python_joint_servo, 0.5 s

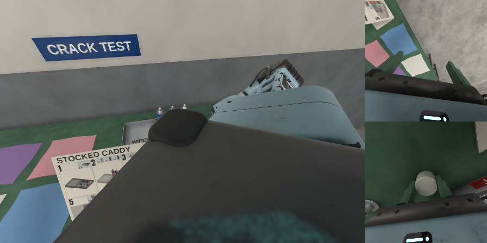R joints 72 100 -117 123 -123 44 -77, 156 -488 20, 1 0 -100, 93 38 1, 49. L joints 113 34 -76 69 94 -116 37, 525 273 463, 0 0 -100, 0 100 0, 110. Torso joints 514. Base. Head -63 41. Camera 56 -75 646, 34 -67 -66, -89 -45 0
right.servo_j([1.260, 1.751, -2.047, 2.150, -2.139, 0.774, -1.336])
right.gripper.move(0.049)
left.servo_j([1.979, 0.601, -1.324, 1.207, 1.642, -2.018, 0.649])
left.gripper.move(0.110)
torso.move(0.514)
base.move(0.000, 0.000, 0.000)
head.move(-1.099, 0.722)

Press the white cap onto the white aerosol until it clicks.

right.servo_j([1.351, 1.911, -1.919, 2.257, -1.969, 0.960, -1.494])
right.gripper.move(0.039)
left.servo_j([1.980, 0.600, -1.324, 1.205, 1.641, -2.018, 0.648])
head.move(-1.097, 0.723)
